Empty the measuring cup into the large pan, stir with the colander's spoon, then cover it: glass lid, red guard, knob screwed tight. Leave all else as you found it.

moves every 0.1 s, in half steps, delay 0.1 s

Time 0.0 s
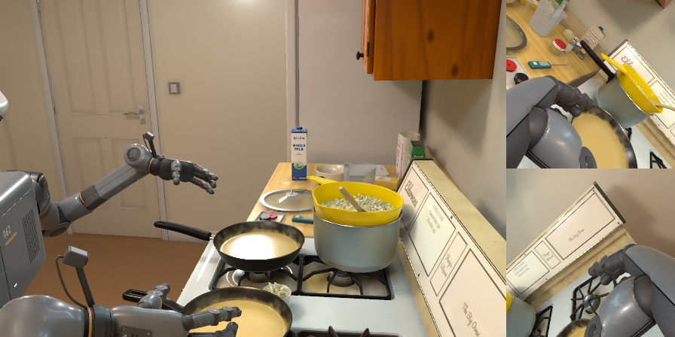C516 R478591392538525589588518457096t517487622i529606624m506607625r482607621e370633352 L455597556550525417418480445096t517513622i529394624m506393625r482393621e338630575

hold
R500498500 L500498500
R500490500e500490500 L500490500e500490500
R500480500e500480500 L500480500e500480500
R500472500e498472501 L500472500e499472498
R500466500e498464501 L500466500e499464498
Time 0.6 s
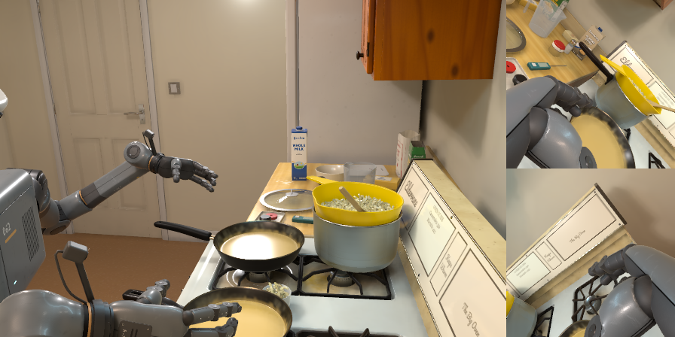C516 R479589392538525589588518457096t517487622i529606624m506607625r482607621e370630351 L455594556550525417418480445096t517513622i529394624m506393625r482393621e338628575

R500458500e500458500 L500458500e500458500
R499450498e503454497 L500450500e501454504
R499448498e505454496 L500448500e502454506
R500456500e503458497 L500456500e501458502
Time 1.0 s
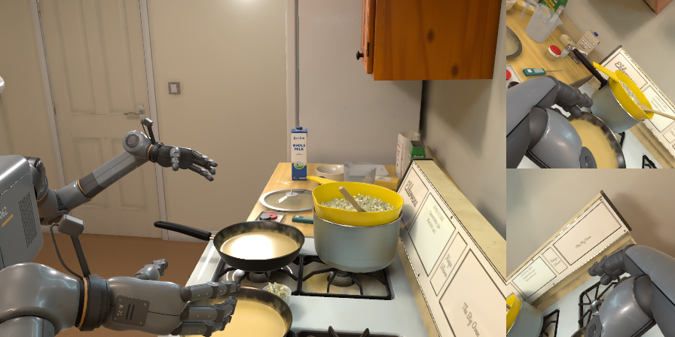C516 R478579392539525589588518457096t517487622i529606624m506607625r482607621e370621351 L455585556550525417419480445096t517513622i529394624m506393625r482393621e338619575

R500460500e500460500 L500460500e500462500
R500460500e500460500 L500460500e500460500
R500462500e498460501 L498462501e499462498
R500460500e500460500 L498460501e499460498
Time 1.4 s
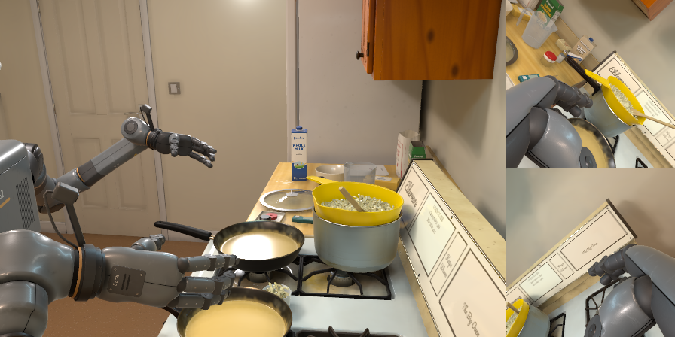C516 R478569391539525589588518457096t517487622i529606624m506607625r482607621e371612351 L456575556550525417418480445096t517513622i529394624m506393625r482393621e338610575

R500458500e500458500 L500458500e500458500
R500456500e500458500 L500456500e500458500
R500460500e498460501 L500460500e500460500
R500460500e500460500 L500460500e500460500
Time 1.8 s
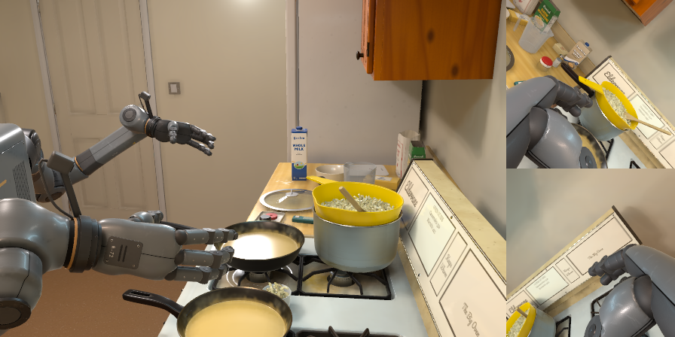C516 R478560391539525589588518457096t517487622i529606624m506607625r482607621e371603351 L455566556550525417419480445096t517513622i529394624m506393625r482393621e338601575

R498462501e500460500 L500460500e500460500
R500460500e500460500 L500460500e500460500
R500462500e498460501 L500462500e499462498
R500460500e498460501 L500462500e499460498
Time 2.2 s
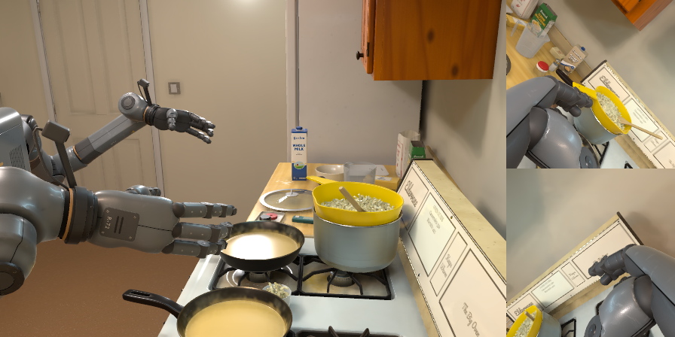C516 R478551392539525589588518457096t517487622i529606624m506607625r482607621e371594351 L455557556550525417418480445096t517513622i529394624m506393625r482393621e338592575

R500458500e500458500 L499458498e500458500
R500458500e500460500 L499458498e500458500
R500460500e500460500 L500460500e500460500
R500460500e500460500 L500462500e500460500
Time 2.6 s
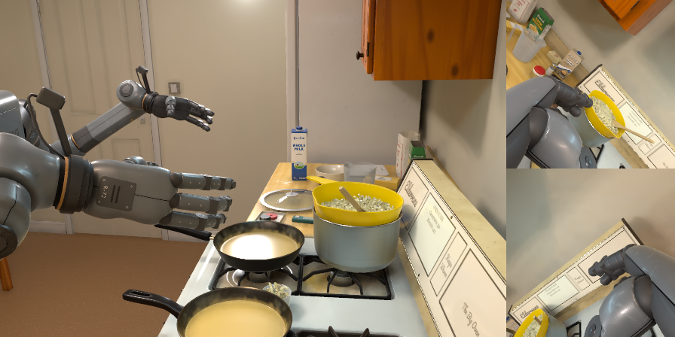C516 R478542392539525589588518457096t517487622i529606624m506607625r482607621e370585351 L455548556550525417418480445096t517513622i529394624m506393625r482393621e338582575

R500460500e500460500 L500460500e500460500
R500460500e498460501 L500460500e500460500
R500462500e497462503 L500462500e499460498
R500468500e495464504 L500468500e498464494
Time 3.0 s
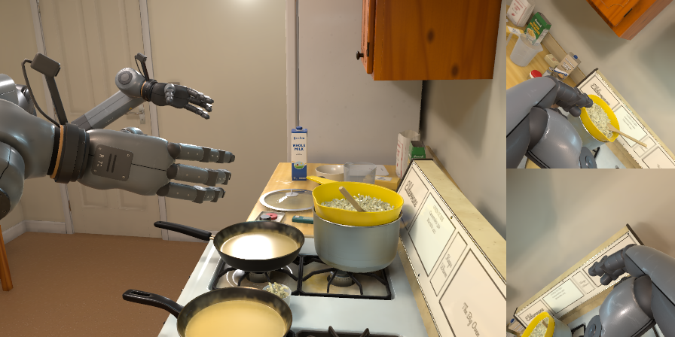C516 R479533392539525589588518457096t517487622i529606624m506607625r482607621e371576351 L455539556550525417418480445096t517513622i529394624m506393625r482393621e338573575

R500478500e495472504 L500476500e498472494
R500486500e497484503 L500486500e499484498
L500494500
hold
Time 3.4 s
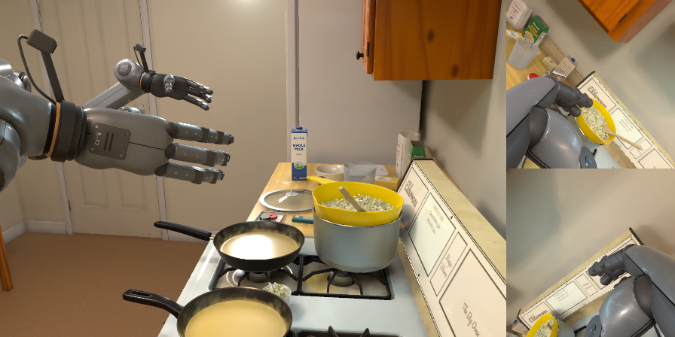C516 R478528392538525589588518457096t517487622i529606624m506607625r482607621e370569352 L455534556550525417418480445096t517513622i529394624m506393625r482393621e338567574

R500498500
hold
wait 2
B500500505
B501500513
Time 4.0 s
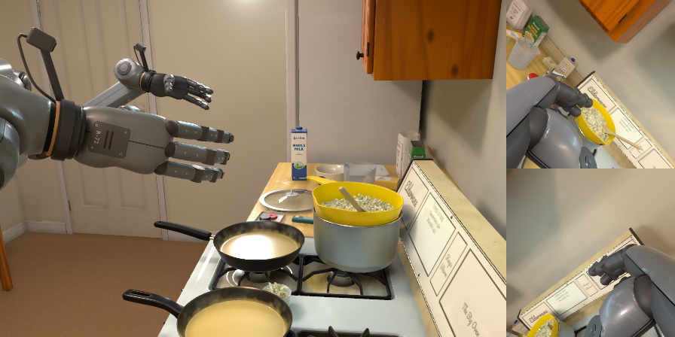C516 R478528392539525589588518457096t517487622i529606624m506607625r482607621e370569352 L455534556550525417418480445096t517513622i529394624m506393625r482393621e338567575

B501500522
L500500503 B501500530
R501498504 L498500504 B501500538
B502500545
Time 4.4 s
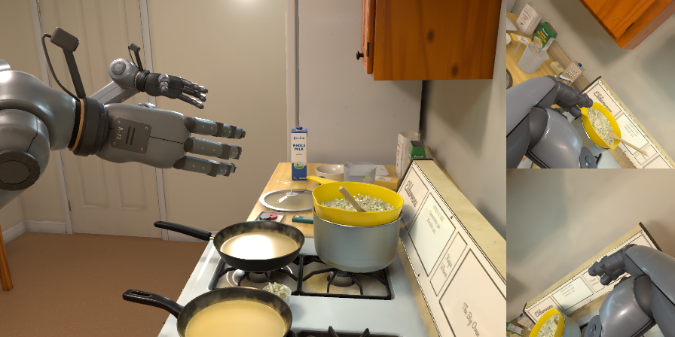C516 R483528399533525591591518462096t517487622i529606624m506607625r482607621e376569353 L450534562554525420422480441096t517513622i529394624m506393625r482393621e331567574

B502500551
L498500501 B502500557
B503500563
R498500501 B503500568
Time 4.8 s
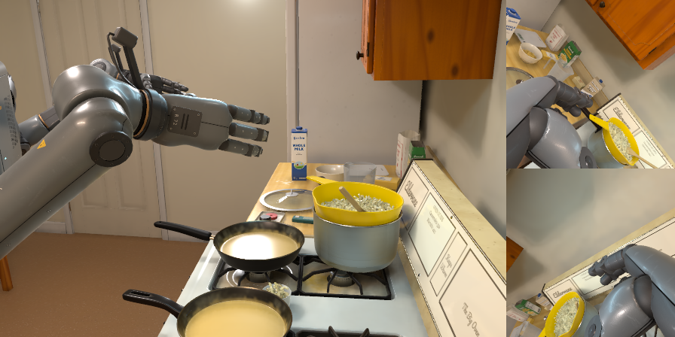C516 R491528422519525595595518476096t517487622i529606624m506607625r482607621e393569360 L434534578566525429432480430096t517513622i529394624m506393625r482393621e315567571

B503500572
L498500501 B503500576
R498498501 B504500579
B504500581
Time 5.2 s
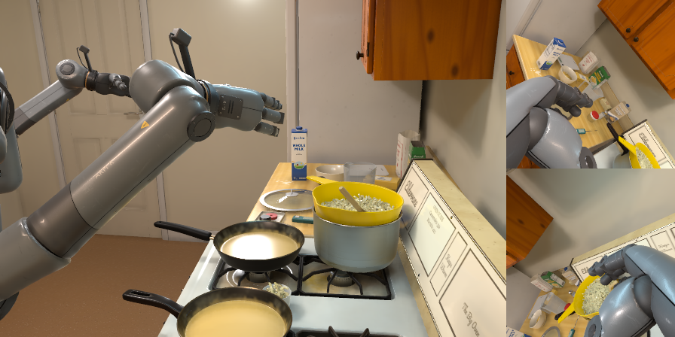C516 R497528455498525597598518497096t517487622i529606624m506607625r482607621e415569373 L407534595580525445449480416096t517513622i529394624m506393625r482393621e293567562

B503500582
B503500582
B503500581
B504500580
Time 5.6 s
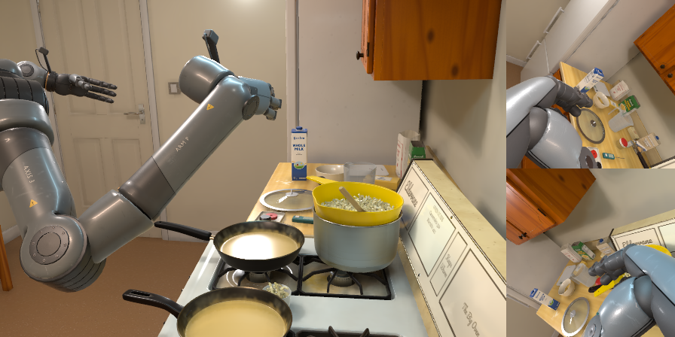C516 R495528494474525593596518522096t517487622i529606624m506607625r482607621e436569394 L374534607591525467471480406096t517513622i529394624m506393625r482393621e271567547

B504500578
B503500574
B503500569
B503500565
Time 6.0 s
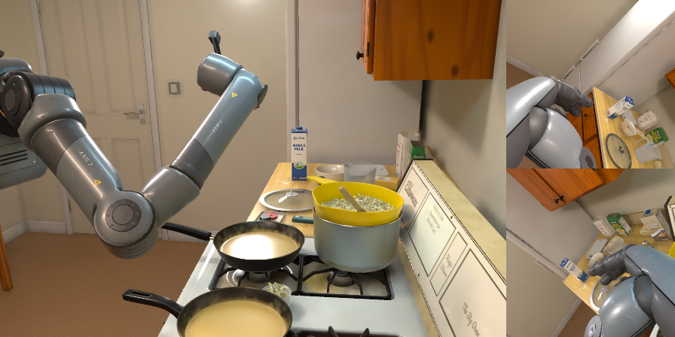C516 R484528529453525584588518544096t517487622i529606624m506607625r482607621e451569418 L340534610596525489494480402096t517513622i529394624m506393625r482393621e254567527

B502500560
B502500553
B502500545
R502500499 L503500500 B502500538
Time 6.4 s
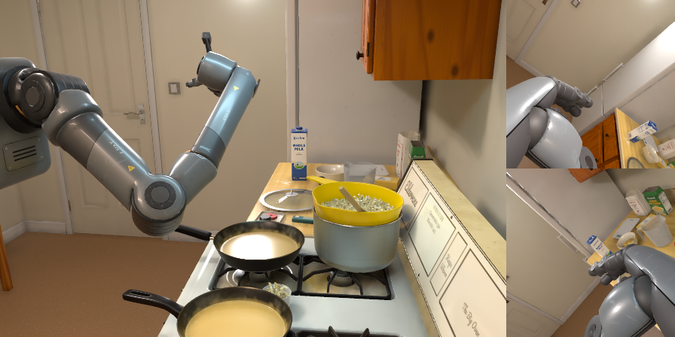C516 R470528554438525574578518559096t517487622i529606624m506607625r482607621e458569439 L313534607597525507512480403096t517513622i529394624m506393625r482393621e244567510

B502500532
R503500497 B501500524
B501500515
R502500496 L503498500 B501500506
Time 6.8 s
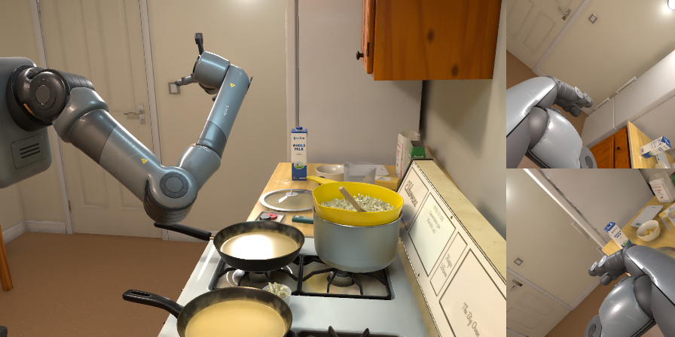C516 R461528567431525567572518567096t517487622i529606624m506607625r482607621e460569451 L299534603595525517522480404096t517513622i529394624m506393625r482393621e240567499

L503498500 B505500501
B516500499
B531500500
B543500500
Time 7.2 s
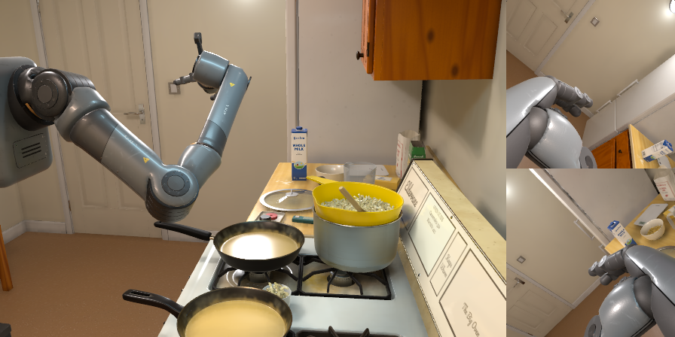C516 R460527569430525567571518568096t517487622i529606624m506607625r482607621e460569455 L298533604595524518523481405096t517513622i529394624m506393625r482393621e240567502

B552500501
B557500501
B558500501
B553500501
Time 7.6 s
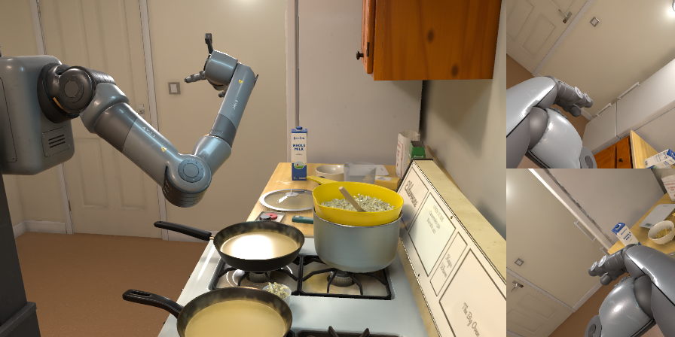C516 R465528593430525567571518568096t517487622i529606624m506607625r482607621e465569476 L303534628595525518523480405096t517513622i529394623m506393625r482393621e244567523

B545500500
B534500500
B521500500
B508500499
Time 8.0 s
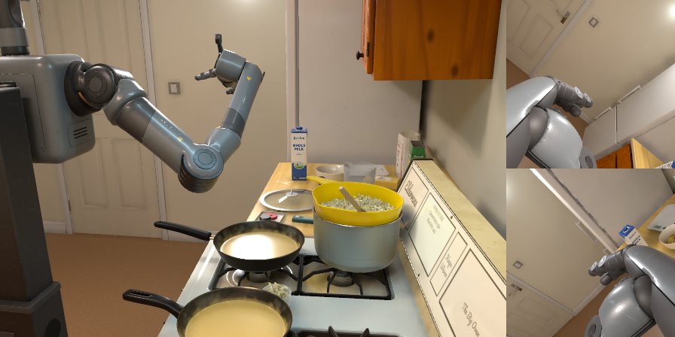C516 R469528613430525567571518568096t517487622i529606623m506607625r482607621e469569496 L307534648595525518523480405096t517513622i529394624m506393625r482393621e248567543

B501500495
B500500487
B501500478
R504502505 L504502505 B502500471
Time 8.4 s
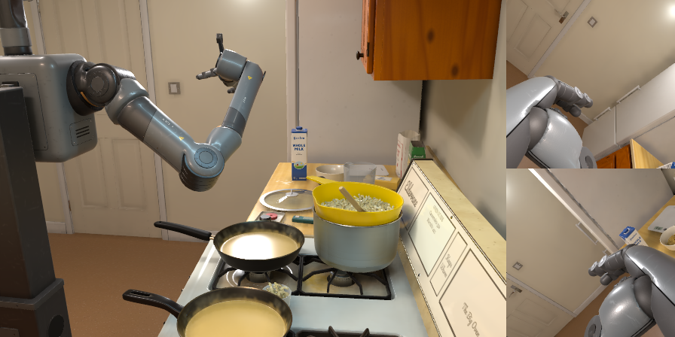C516 R470528612431525568572518567096t517487622i529606623m506607625r482607621e469569497 L308533649595524517522481404096t517513622i529394623m506393625r482393621e249567547

B503500465
R504502505 L504502505 B503500459
B503500453
R499498493 L500496494 B504500447
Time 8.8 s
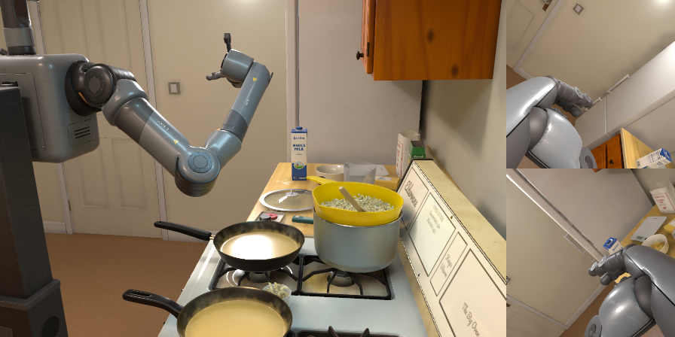C516 R481528602438525574579518559096t517487622i529606623m506607625r482607621e467569487 L324534656597525507512480403096t517513622i529394623m506393625r482393621e254567559

B505500442
R502500499 B505500437
L504502505 B505500432
B505500427
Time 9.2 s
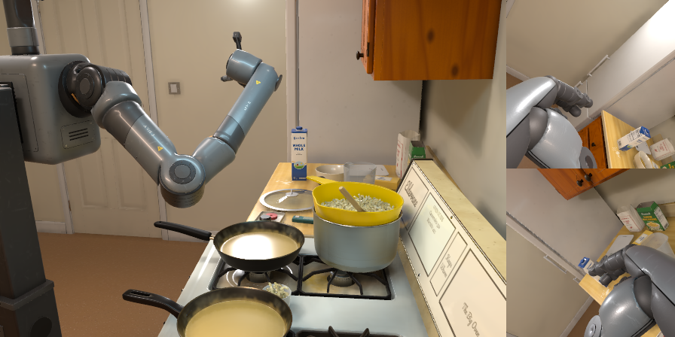C516 R495528580452525584588518544096t517487622i529606623m506607625r482607621e461569470 L350533661596525490495480402096t517513622i529394623m506393625r482393621e264567578

B506500424
B506500422
R500500497 B506500419
B506500417
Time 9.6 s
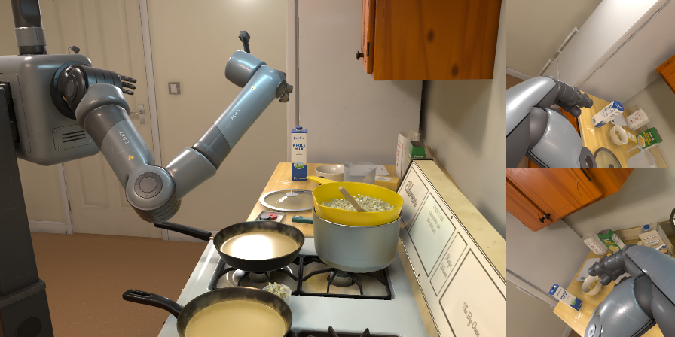C516 R508528550472525593596518523096t517487622i529606623m506607625r482607621e450569450 L385534661592525468472480406096t517513622i529394623m506393625r482393621e282567601

B507500416
B507500417
B506500417
B506500418
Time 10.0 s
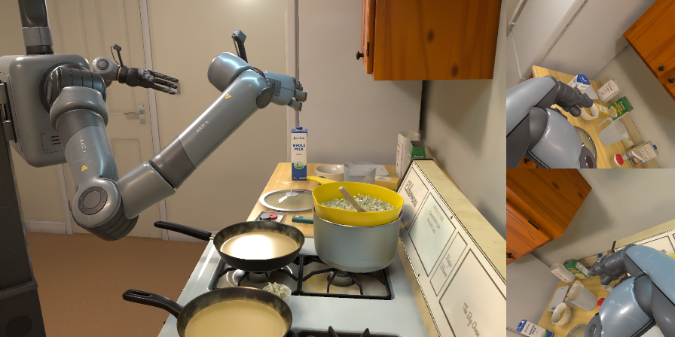C516 R514528514497525597598518499096t517487622i529606623m506607625r482607621e432569431 L423534653581525446450480416096t517513622i529394623m506393625r482393621e308567619

B506500420
B506500423
B506500426
B506500430
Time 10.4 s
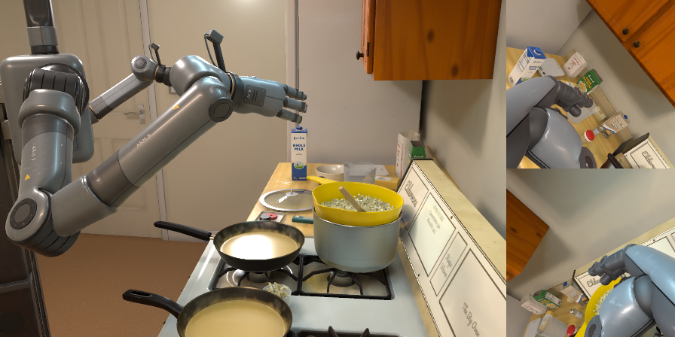C516 R510528478520525595595518475096t517487622i529606623m506607625r482607621e411569418 L456534635565525428431480431096t517513622i529394623m506393625r482393621e336567631

B505500435
B505500440
B504500445
B504500451
